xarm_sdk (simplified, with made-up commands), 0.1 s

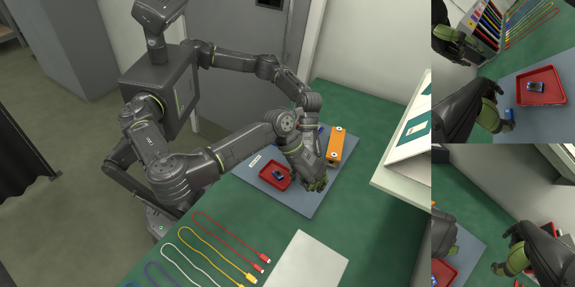R 566 -229 163, 0 0 -100, 96 -27 0, 41, tips 15 8 124, 15 85 126, 6 44 74, -10 40 66, -22 39 59. L 559 -91 72, 17 -1 -99, -8 100 -3, 41, tips 15 -8 124, 15 -85 125, 6 -44 74, -10 -40 66, -21 -39 59. Base. Camera 490 -731 804, -25 65 -72, 95 32 -4
right.set_servo_cartesian([566.1, -228.6, 163.3, 179.8, -0.3, 74.6])
right.set_gripper_position(366)
right.move_thumb(14.9, 8.2, 124.4)
right.move_index(15.3, 85.4, 125.6)
right.move_middle(6.3, 43.6, 73.9)
right.move_ring(-10.1, 40.4, 65.8)
right.move_little(-21.6, 39.3, 59.5)
left.set_servo_cartesian([559.4, -90.5, 72.2, -178.3, 9.6, -174.9])
left.set_gripper_position(366)
left.move_thumb(15.0, -8.0, 124.2)
left.move_index(15.2, -84.9, 125.4)
left.move_middle(6.2, -43.7, 73.9)
left.move_ring(-9.8, -40.0, 65.8)
left.move_little(-21.2, -38.9, 59.3)
base.move(0.0, 0.0, 0.0)

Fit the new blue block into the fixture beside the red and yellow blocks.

right.set_servo_cartesian([566.3, -227.9, 160.9, 179.8, -0.3, 74.6])
right.move_thumb(15.0, 7.8, 124.2)
right.move_index(15.4, 85.6, 125.6)
right.move_middle(6.3, 43.1, 73.5)
right.move_ring(-10.1, 40.3, 64.9)
right.move_little(-21.3, 39.3, 59.6)
left.set_servo_cartesian([575.3, -86.3, 70.0, -179.5, 11.7, -183.6])
left.set_gripper_position(362)
left.move_thumb(14.9, -8.1, 124.2)
left.move_index(15.3, -85.1, 125.4)
left.move_middle(6.2, -43.8, 74.0)
left.move_ring(-9.9, -39.4, 65.1)
left.move_little(-20.7, -38.2, 58.7)
base.move(-0.2, 0.1, 0.0)
